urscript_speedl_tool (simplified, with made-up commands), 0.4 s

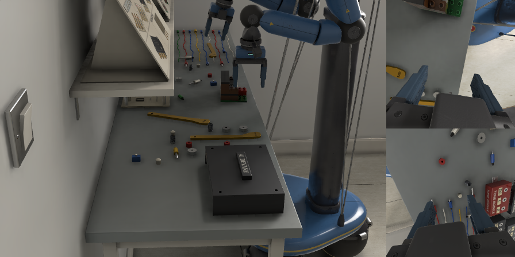R 86 567 2120, -25 97 1, -97 -25 -6, 60. L 184 613 1678, 0 100 0, 100 0 -4, 80. Base. Camera 1505, 0 42 91, 100 1 0

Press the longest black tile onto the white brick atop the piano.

halt
